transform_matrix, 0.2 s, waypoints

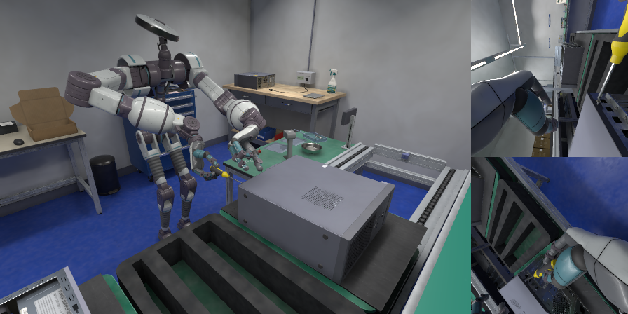R 838 -248 1013, 99 10 -6, -2 -34 -94, 14, tips 22 40 153, 34 73 154, 9 75 154. L 1054 -261 1109, 83 -28 -48, 13 94 -33, 24, tips 21 -27 153, 22 -89 155, 9 -54 93. Base. Camera 1582 -840 1496, -66 63 -41, 69 72 -1
right matrix: 0.112 -0.023 0.993 0.838 -0.934 -0.343 0.098 -0.248 0.338 -0.939 -0.060 1.013; gripper: 0.014; thumb: 0.022 0.040 0.153; index: 0.034 0.073 0.154; middle: 0.009 0.075 0.154
left matrix: -0.537 0.126 0.834 1.054 -0.212 0.937 -0.277 -0.261 -0.817 -0.326 -0.477 1.109; gripper: 0.024; thumb: 0.021 -0.027 0.153; index: 0.022 -0.089 0.155; middle: 0.009 -0.054 0.093
base: 0.000 0.000 0.000

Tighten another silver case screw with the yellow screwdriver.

right matrix: 0.113 -0.023 0.993 0.839 -0.934 -0.343 0.098 -0.246 0.338 -0.939 -0.060 1.014; gripper: 0.001; thumb: 0.023 0.059 0.147; index: 0.031 0.061 0.150; middle: 0.009 0.068 0.152
left matrix: -0.537 0.126 0.834 1.054 -0.212 0.937 -0.277 -0.261 -0.816 -0.326 -0.477 1.109; thumb: 0.021 -0.028 0.153
